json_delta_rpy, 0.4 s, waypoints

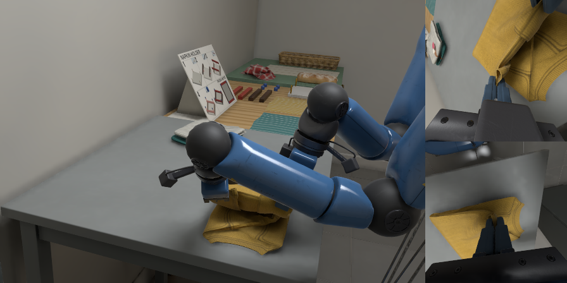R 384 156 84, 24 7 -97, 0 100 7, 7. L 521 167 81, 8 -68 -73, -30 68 -67, 5. Base. Camera 314 917 480, 27 -90 -34, -95 -31 6

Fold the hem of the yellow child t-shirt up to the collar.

{"right": {"position": {"x": 0.4, "y": 17.4, "z": -23.4}, "rotation": {"roll": -0.6, "pitch": 4.3, "yaw": -0.1}, "grip": 0.06}, "left": {"position": {"x": -0.1, "y": 17.6, "z": -23.6}, "rotation": {"roll": -1.1, "pitch": 2.4, "yaw": -1.0}, "grip": 0.00}, "base": {"forward": 0.0, "left": 0.1, "turn_left": 0.0}}
